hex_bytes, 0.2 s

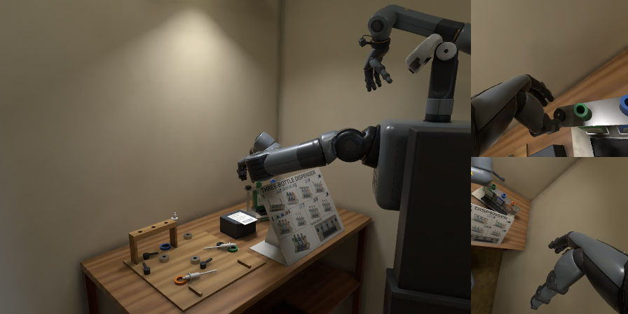R 540 12 1251, 36 92 -18, -11 23 97, 96, tips 17 -13 122, 29 106 123, 6 107 125, -18 107 121. L 59 454 1501, -1 100 0, 72 1 -69, 39, tips 17 -19 124, 26 -74 125, 6 -74 124, -13 -40 66. Base. Camera 653, 0 23 97, 100 1 0

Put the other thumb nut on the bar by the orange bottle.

800800800800800800000800800800800800800800800800800800800800800800800800800966800800800800800800800800800800800800800800800
